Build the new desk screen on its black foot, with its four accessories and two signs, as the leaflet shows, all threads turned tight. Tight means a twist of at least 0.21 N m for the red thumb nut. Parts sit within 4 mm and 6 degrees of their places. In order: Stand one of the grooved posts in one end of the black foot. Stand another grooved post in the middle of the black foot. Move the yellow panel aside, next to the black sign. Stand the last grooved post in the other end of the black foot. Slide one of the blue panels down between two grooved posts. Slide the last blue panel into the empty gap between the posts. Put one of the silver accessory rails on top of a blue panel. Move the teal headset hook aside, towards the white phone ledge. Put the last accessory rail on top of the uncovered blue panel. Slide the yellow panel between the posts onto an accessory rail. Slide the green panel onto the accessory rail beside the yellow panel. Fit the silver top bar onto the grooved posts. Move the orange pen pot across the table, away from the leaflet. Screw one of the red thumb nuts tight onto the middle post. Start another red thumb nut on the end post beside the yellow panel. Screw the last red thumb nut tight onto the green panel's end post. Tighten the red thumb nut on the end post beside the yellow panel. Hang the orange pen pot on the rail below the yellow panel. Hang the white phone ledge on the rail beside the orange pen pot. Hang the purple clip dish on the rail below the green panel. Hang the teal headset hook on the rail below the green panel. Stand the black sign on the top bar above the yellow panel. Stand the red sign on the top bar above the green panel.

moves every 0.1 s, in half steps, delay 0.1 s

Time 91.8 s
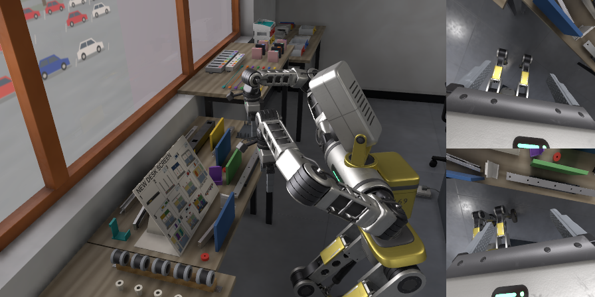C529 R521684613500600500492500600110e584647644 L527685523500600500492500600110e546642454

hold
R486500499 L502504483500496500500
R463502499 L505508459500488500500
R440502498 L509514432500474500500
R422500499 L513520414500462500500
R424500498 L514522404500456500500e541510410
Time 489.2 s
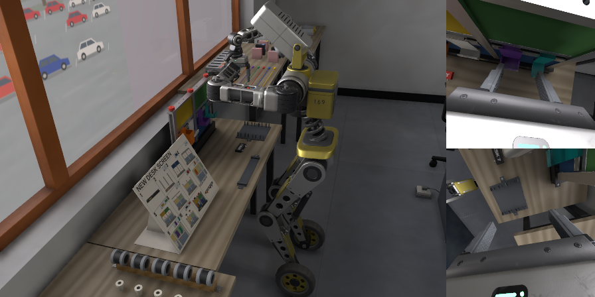C529 R512688756505600498406505534104e573622789 L475702727446583515533504594062e486655650

R497582442493440498500 L479462397496500501500
R498582439493440498500 L478464395496500501500
R499582441493440498500 L478466393
R499582441491440499500 L478468393499498498500
R499582441491440499500e441538470 L478468395501498497500
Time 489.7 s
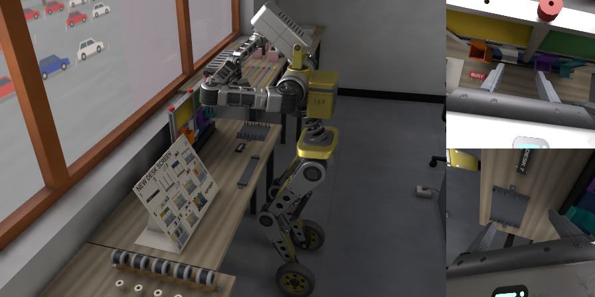C529 R512711739510599497403509476104e557630786 L470692699445583513534508594062e481648623

R496580440491442499500 L477468396502500499500
R496580440491442499500 L477470396504500499500
R499580441489440500500 L477470396504498499500
R499582441489440499500 L478472395504498499500
R497582442489442499500 L479472397506498498500
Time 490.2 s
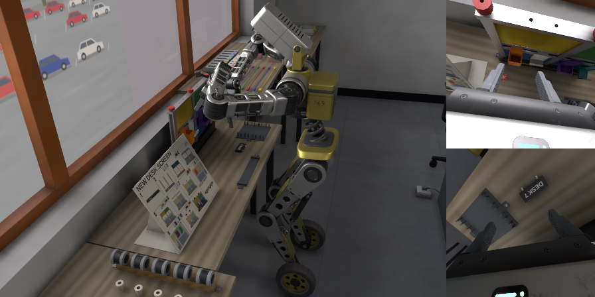C529 R511733723514599495433506426104e540644777 L464683670446583515533505594062e488649591

R499572448492452501500 L478474395
R499556460494470502500 L480476395504500499500
R498534475496486501500 L484478406
R499514490 L488484428503500501500
L491490456
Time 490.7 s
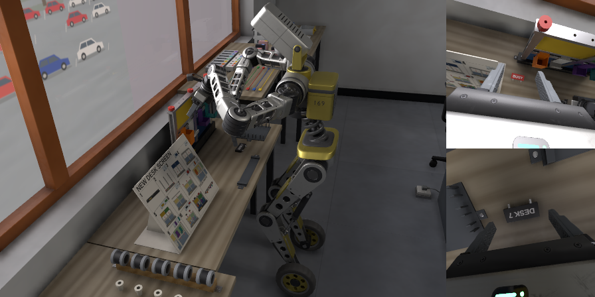C529 R511750710516598494464500407104e531657767 L459676642447583518533500594062e506652566

L498498482500498500500
L499500496
hold
hold
R503514501
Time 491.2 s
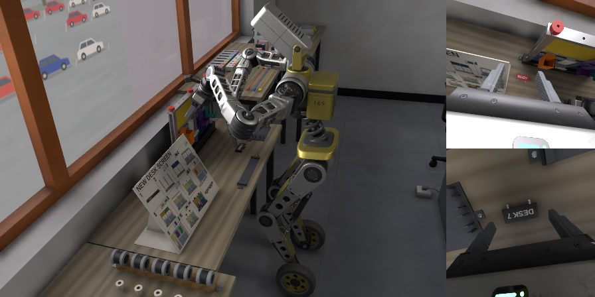C529 R511751710516598493464500407104e530657767 L458675637447583519532499595062e511653563

R504528501502502499500
R508536499
R508536497
R506530498
R502520499
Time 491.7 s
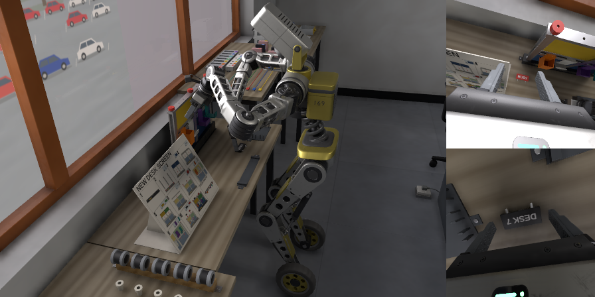C529 R512758710516598494463501407104e530661766 L458675637447583518532500595062e511653563

R500510500
hold
hold
R502500499500500500460
R502500499500500500460
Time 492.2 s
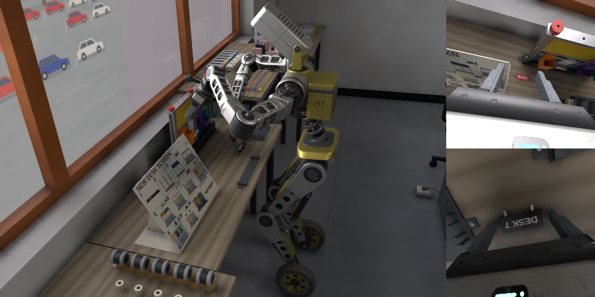C529 R512760710516598494463501407104e529663765 L458675637447583519532500595062e511653563

R500500500500500500460
R500500500500500500490
R500498500500500500490
R500488500500500500490
R500476500e501480504
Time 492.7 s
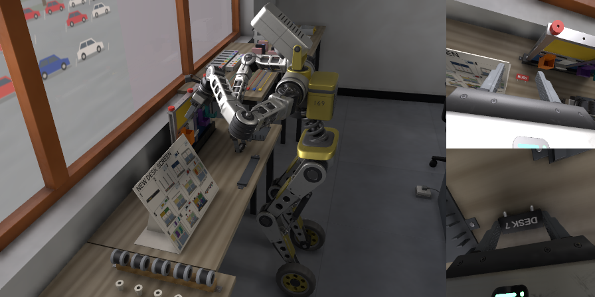C529 R513760710516598494463501407079e529663765 L458675637447583519532500595062e511653563

R500466500e502472506
R498460501e503472508
R500462500e505474507
R500468500
R500482500
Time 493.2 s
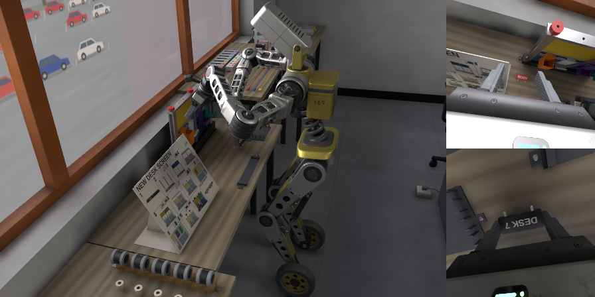C529 R513751710516599494463501407079e530657767 L458675637447583519532500595062e511653563

hold
hold
hold
R494476494503500508500
R487450486505498515500
R476428481511498526500
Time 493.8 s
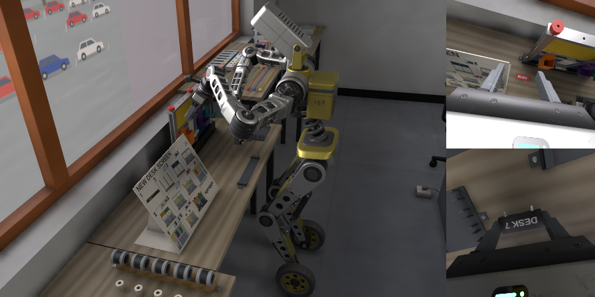C529 R512747710514599495463500407079e530654767 L458675637447583518532500595062e511653563

R467414480514498535500
R461406478516498539500
R457406479518498538500e504420456
R452406478517498536500e507424453
R449406480517498536500e510434454
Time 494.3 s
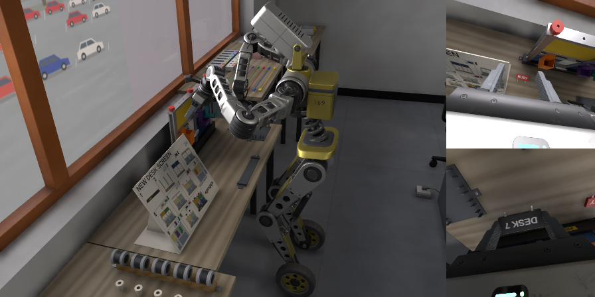C529 R503724704483598508464501407079e531634759 L458675637447583518532500595062e511653563

R445408481517498536500e512442456
R442410480515498537500e514448455
R438410479515496537500e515452457
R433412479513496538500e513458457
R429416478514498540500
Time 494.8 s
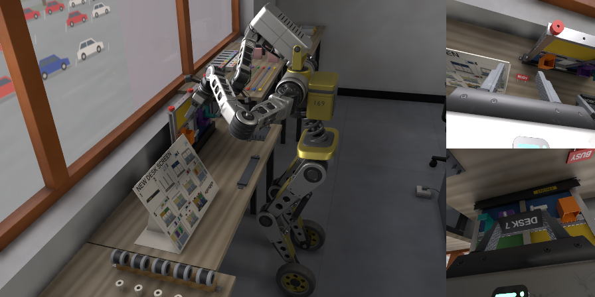C529 R487699698450584521466504406079e534618747 L458675637447583518532500595062e511653563

R427420479513498542500
R423428480513496542500
R421438481513496542500
R421450481511498543500
R419462481511498543500
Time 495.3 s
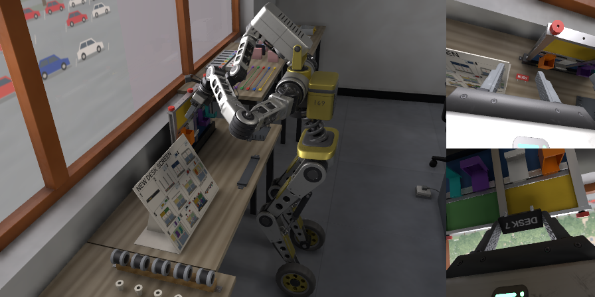C529 R467678693422556528467502406079e535612735 L458675637447583518532500595062e511653563

R418478484513498542500e472538455
R421492487512500540500e459562468
R435506489509500531500e461568484
R451514492507498519500e470560492
R473512497e482536498
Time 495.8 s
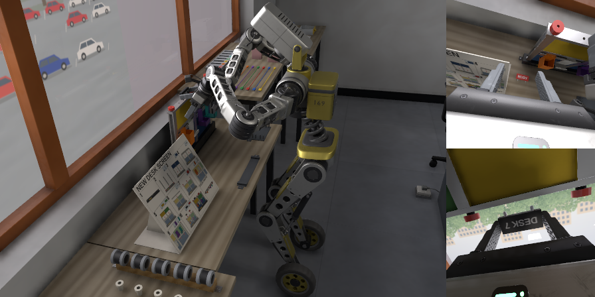C529 R446673688408521532467500405079e527624725 L458675637447583518532500595062e511653563

R492506501501500502500
hold
hold
hold
hold
R502506499
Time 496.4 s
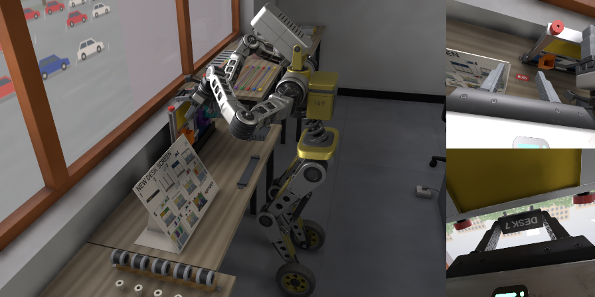C529 R443674688407517532468500405079e525628725 L458675637447583519532500595062e511653563

R502510499
R502512499
R500512500
R500512500
R500510500
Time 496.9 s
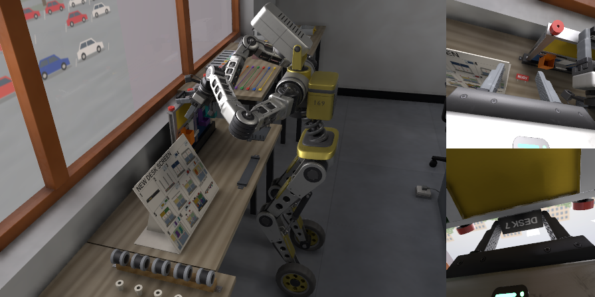C529 R443677688407518532468500405079e524630724 L458675637447583518532500595062e511653563

R500506500
hold
hold
R500504500499500498523
hold
hold
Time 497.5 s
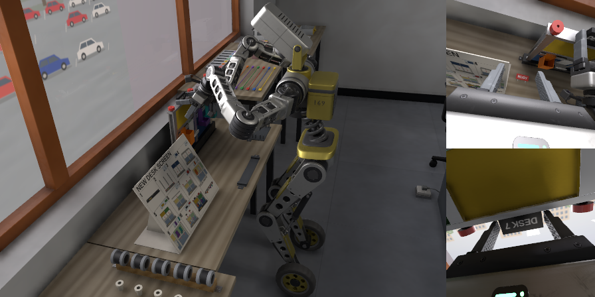C529 R443678688407517532468500405101e524630724 L458675637447583519532500595062e511653563

hold
R513498495
R536494488
R564488482
R585486481e515468495
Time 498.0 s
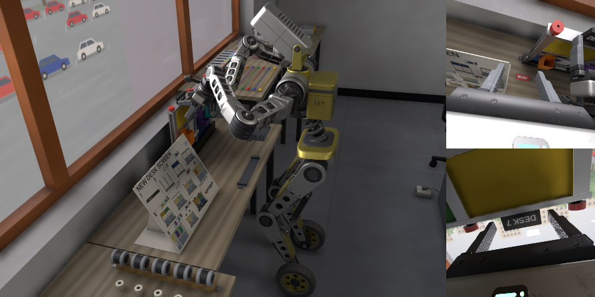C529 R448677686407518532468500405102e524629724 L458675637447583519532500595062e511653563

R592488498502502499500 L510504511504494499540
R590490528503502497500 L527514529513480494540
R579490557504500494500 L539526546525460487540
R567492578504500492500 L547536556537436479500e466494529
R556492588e533464571 L549546557543422470500e459492540
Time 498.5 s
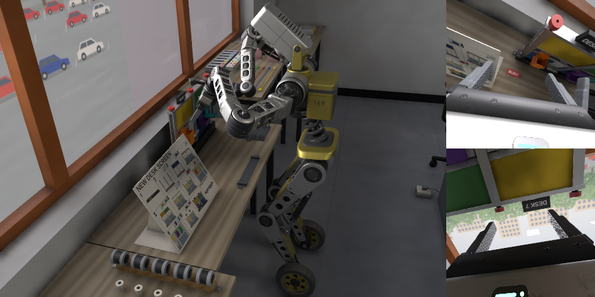C529 R471674693407520532468503405102e529620730 L464679644448584518510485598104e508653565

R547492594502502495500e538466574 L546550554541418465500
R544494595501502491500e544472584 L542554547537418462500
R540498598495502485500e558478599 L535558541533418461500
R539500599490504476500e577482613 L528562537528416465500
R537504599486506467500e596490619 L522566533524412466500
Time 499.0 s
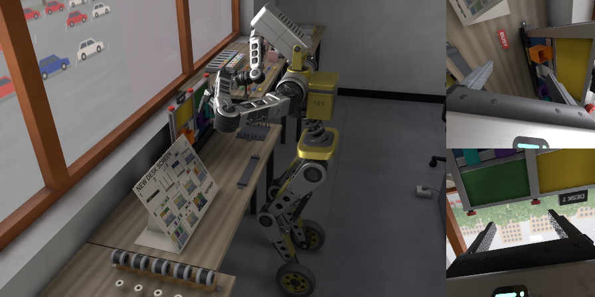C529 R484673718410529532468505405102e541612753 L475694657465593515433465565104e497653577

R539506599482506462500e613502618 L516568526520410467500
R538504597482504462500e622516608 L509570520519408470500
R538504597482504462500e621530591 L501574515517406475500
R537504595481504462500e611552582 L494576506513404476500
R539504594481504462500e596568570 L487578498510402480500
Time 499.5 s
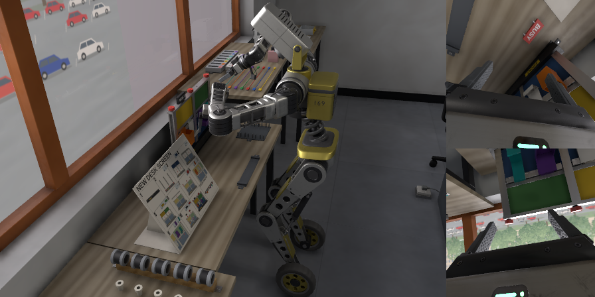C529 R494674745428563528465501406102e571614783 L478713663482598509403484483104e491661585

R542504596481504462500e583564551 L479580495509400482500
R545504594482504462500e568560538 L472582486505402483500
R547506592485502463500e550560529 L467584480503406484500
R541506581488502470500e538548519 L462586471500426487500
R533504565494502483500e533532510 L456586458498458488500
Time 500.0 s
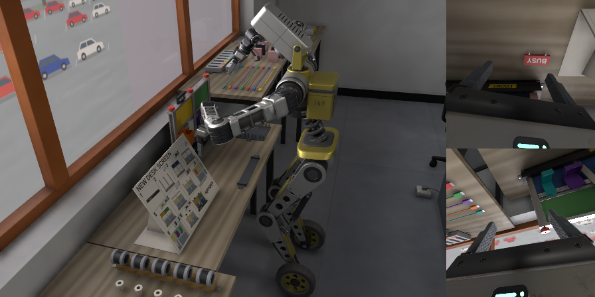C529 R506675770454588516462497408102e593632796 L471736659494600503452499412104e490671588

R520500540 L459574455497484491500
R508500516501500497500 L468554462498496494500
L479532477
L492512488
L499502496498502501500
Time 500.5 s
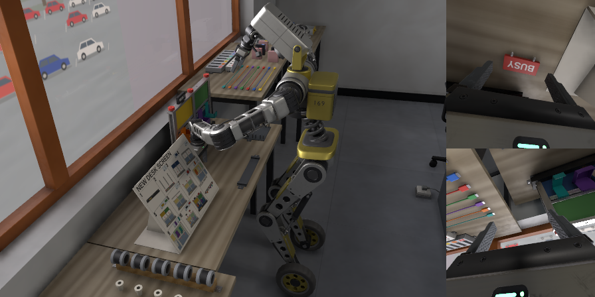C529 R510675778459590515461498408102e598637798 L462751650500600501464501407104e492677587

hold
R500500500 L499498503500500500500
L499506503
L499518503
L501530502
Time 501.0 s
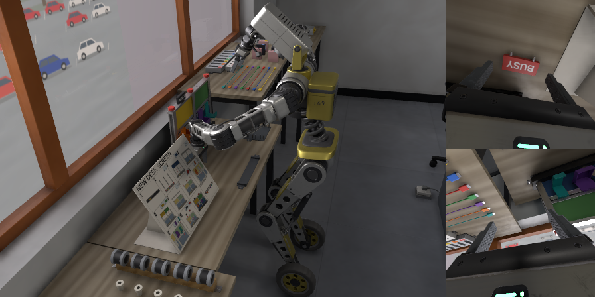C529 R510675778459590515461498408102e598637798 L462752650500600500464500407104e492678588

L500536500
L500534500
L500524500
L500514500
L500506500
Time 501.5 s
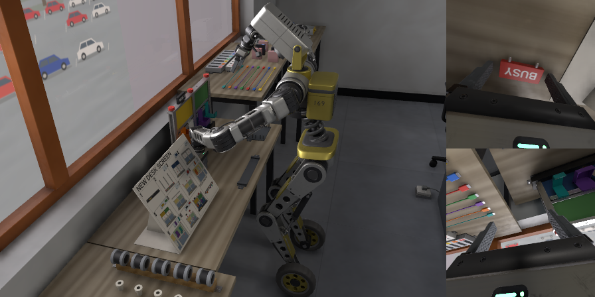C529 R510675778459590515461498408102e598637798 L462760651500600500464500407104e492681590

hold
L500500500
L500500500500500500460
L500500500500500500460
L500500500500500500460
L500500500500500500490
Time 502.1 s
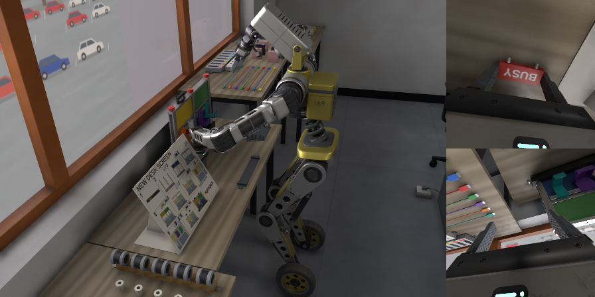C529 R510675778459590515461498408102e598637798 L462761651500600500464500407079e492682590

L500494500500500500490
L500482500500500500490
L497470499
L500462500
L501460502
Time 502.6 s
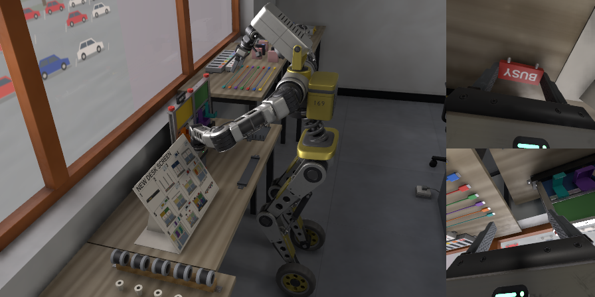C529 R510675778459590515461498408102e598637798 L462756650500600500464500407079e492680589

L500462500
L499474498
hold
hold
hold
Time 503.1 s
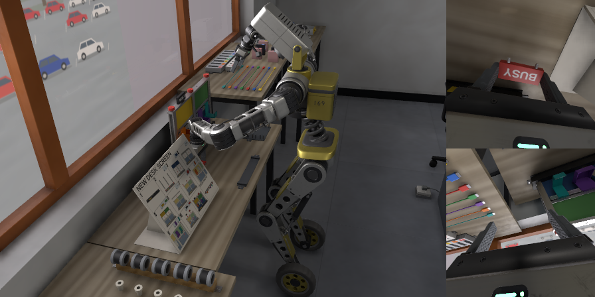C529 R510675778459590515461498408102e598637798 L462749650500600500464500407079e492677587

L516480509
L531456517501500502500
L542436524505498507500
L547424530506494513500
L545418537511492519500
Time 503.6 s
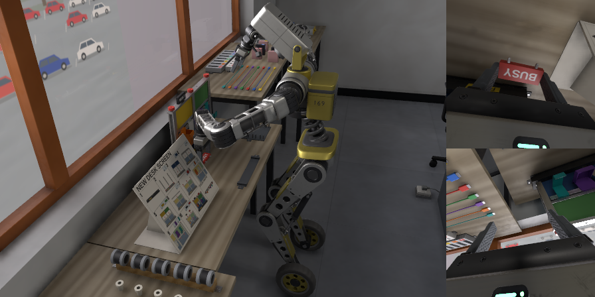C529 R510675778459590515461498408102e598637798 L469739655496600502465501406079e492675586

L540416541513490525500
L535414545516488528500
L530412549517486532500e484476522
L525412553518484534500e476474536
L520412557519482536500e470478553
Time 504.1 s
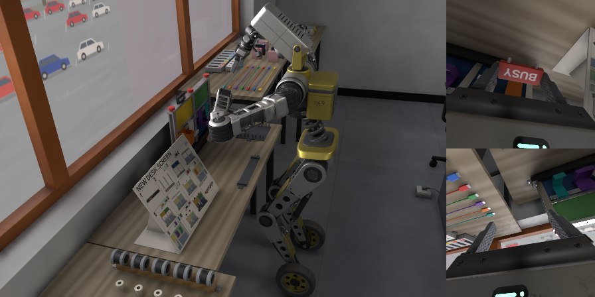C529 R510675778459590515461498408102e598637798 L479715667468594514475506403079e491669586

L511414557518482538500e467474575
L506416559518482538500e468468590
L501418563516482539500e470444597
L496422567514484540500e482410601
L489426572510488541500e497392602
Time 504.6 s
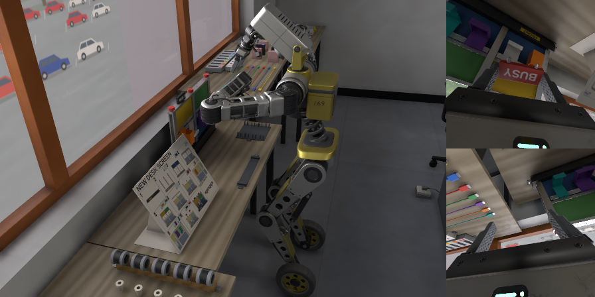C529 R510675778459590515461498408102e598637798 L481691683435573519487515402079e482659607

L481432574506492540500e515390598
L475434581502498544500e529394596
L472442584499502545500e541406594
L467452588498508543500e552420590
L462464592496512544500e544452578
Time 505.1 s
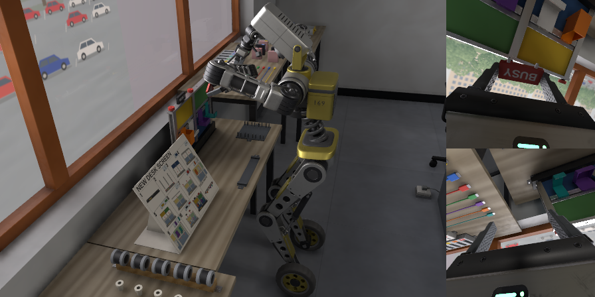C529 R510675778459590515461498408102e598637798 L475674705410540519485512402079e487630634

L459476595496514544500e530490574
L459490595497516541500e520516571
L461506594500516536500e518532570
L464518591502512529500
L471524574500508517500
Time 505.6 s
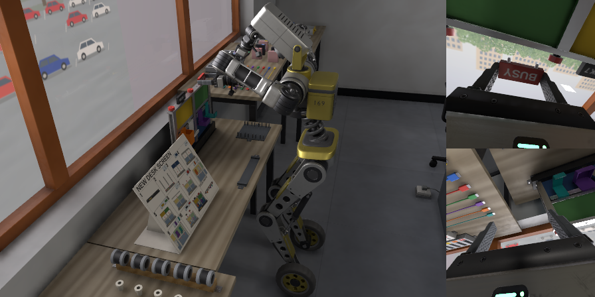C529 R510675778459590515461498408102e598637798 L464670731405504530470502404079e496627655

L479524550
L489518523
L496510506
hold
hold
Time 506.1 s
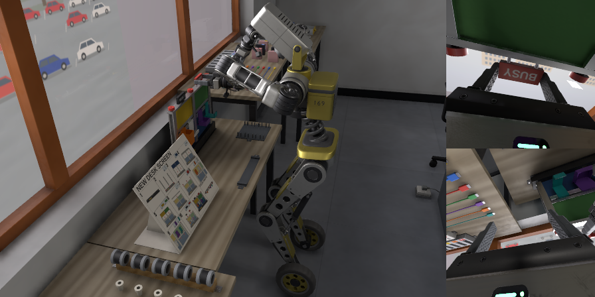C529 R510675778459590515461498408102e598637798 L460674740405499532468500405079e498635664

hold
hold
L500506500
L497510499
L497510499
L500510500
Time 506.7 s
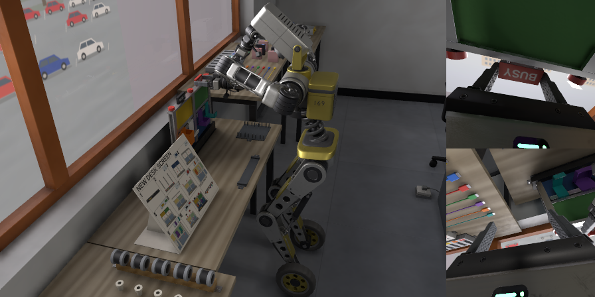C529 R510675778459590515461498408102e598637798 L460675740405500532468500405079e498635664

L500512500
L500512500
hold
hold
L500504500500500500523
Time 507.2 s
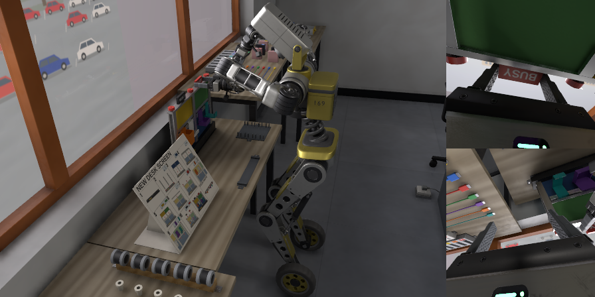C529 R510675778459590515461498408102e598637798 L460677740405499532468500405079e498637664

hold
hold
L500500500
L513500495
L538500487
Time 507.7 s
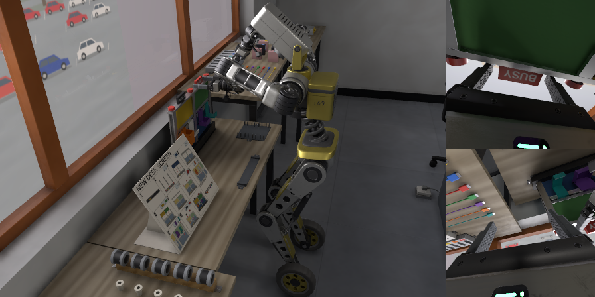C529 R510675778459590515461498408102e598637798 L460678740405499532468500405102e498637665

L561500475499500498500e507484502
L577498460e508478499
L563496438496496495500e502474487
L529498412490492491500e499452466
L500498396490490489468e500436451
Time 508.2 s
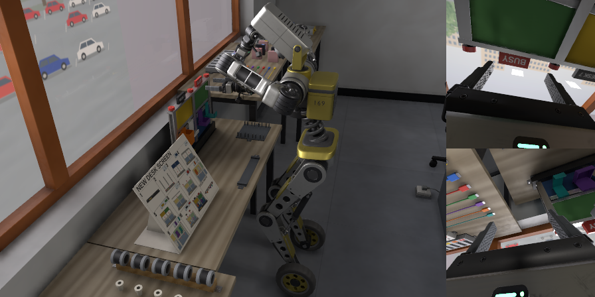C529 R510675778459590515461498408102e598637798 L476677728405503531469499405102e499633664

L486500393491490486500e498438439
L480502393489492481500e486450416
L477506391487492469500e476460388
L475508392487492458500e475470361
L477506396489494457500e480486344
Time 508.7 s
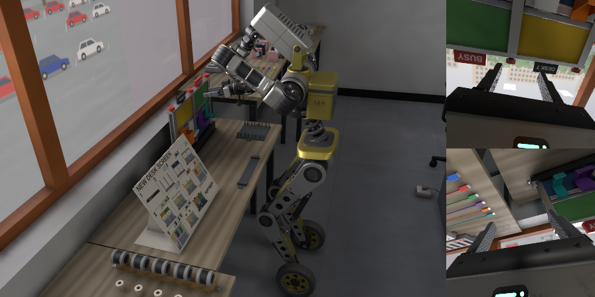C529 R510675778459590515461498408102e598637798 L472678699406526522475494403070e496618643

L477504398492496458500e494498337
L477504398493498462500e513504337
L477502398494500464500e530516337
L475500398496502463500e545530343
L475498398496502463500e553546355
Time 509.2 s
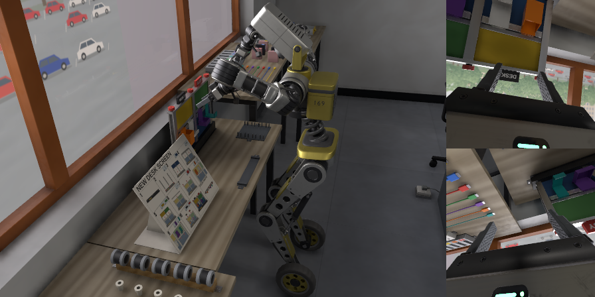C529 R510675778459590515461498408102e598637798 L466679671422560518474496403070e497618599

L475494398496502465500e553562373
L478494400495502461500e550566400
L480492401492504458500e539564429
L485490414491504461500
L490488434492502471500
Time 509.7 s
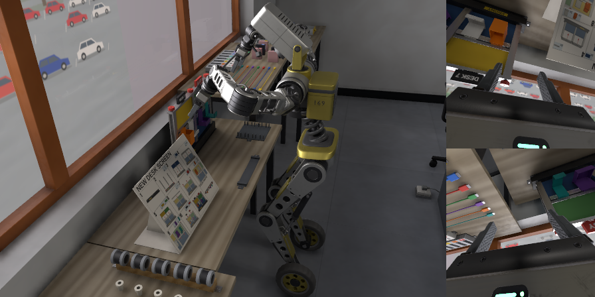C529 R510675778459590515461498408102e598637798 L460677644449585517471502404070e511634568

L494488460494500483500
L498496482
hold
hold
hold
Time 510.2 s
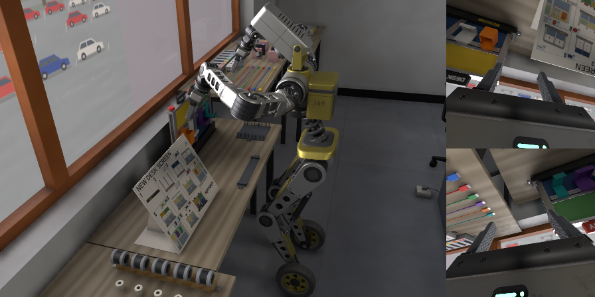C529 R510675778459590515461498408102e598637798 L459675636459590515471503404070e513637565

hold
hold
hold
hold
hold
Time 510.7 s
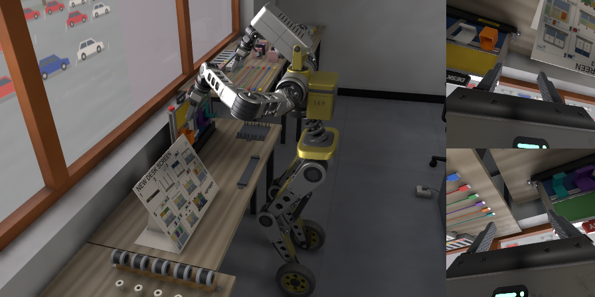C529 R510675778459590515461498408102e598637798 L459676636459590515471502404070e513637565

done
